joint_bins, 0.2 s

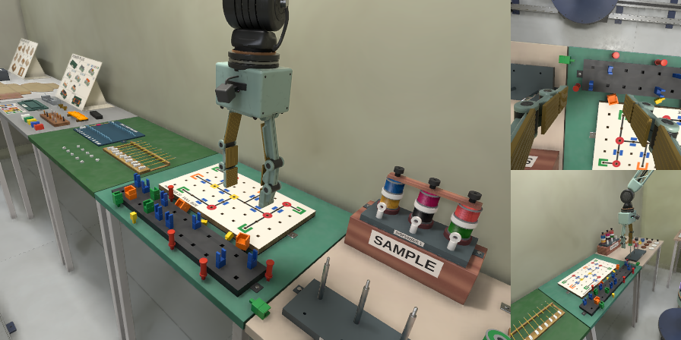R joints -16 13 128 -2 39 20, 536 136 217, 1 -2 -100, 5 100 -2, 96. Torso joints 57. Base. Camera 103 -249 530, 69 58 -43, 67 -74 7

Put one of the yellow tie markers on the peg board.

110 133 130 128 120 141 91 128 128 128 128
